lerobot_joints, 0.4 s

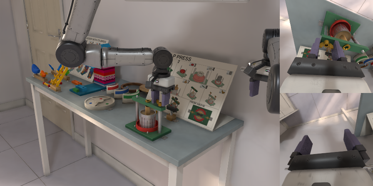R joints -38 2 0 141 0 -104 34, 158 -248 248, -1 -4 -100, 54 84 -4, 94. L joints 5 34 -63 118 19 -89 46, 223 126 156, 0 0 -100, 34 94 0, 37. Torso joints 731. Base. Camera -732 -133 549, 88 32 -34, 34 -94 0
{"right_j1.pos": -37.7, "right_j2.pos": 2.5, "right_j3.pos": 0.1, "right_j4.pos": 141.4, "right_j5.pos": -0.3, "right_j6.pos": -104.3, "right_j7.pos": 34.0, "right_grip.pos": 100, "left_j1.pos": 4.6, "left_j2.pos": 33.6, "left_j3.pos": -62.8, "left_j4.pos": 117.6, "left_j5.pos": 18.8, "left_j6.pos": -89.0, "left_j7.pos": 45.9, "left_grip.pos": 39, "t1.pos": 731.1, "forward.pos": 0.0, "left.pos": 0.0, "turn_left.pos": 0.0}

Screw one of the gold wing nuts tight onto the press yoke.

{"right_j1.pos": -37.7, "right_j2.pos": 2.5, "right_j3.pos": 0.1, "right_j4.pos": 141.5, "right_j5.pos": -0.3, "right_j6.pos": -104.4, "right_j7.pos": 34.0, "right_grip.pos": 100, "left_j1.pos": 18.7, "left_j2.pos": 37.7, "left_j3.pos": -80.2, "left_j4.pos": 117.8, "left_j5.pos": 24.5, "left_j6.pos": -83.8, "left_j7.pos": 3.0, "left_grip.pos": 30, "t1.pos": 730.7, "forward.pos": 0.0, "left.pos": 0.0, "turn_left.pos": 0.0}
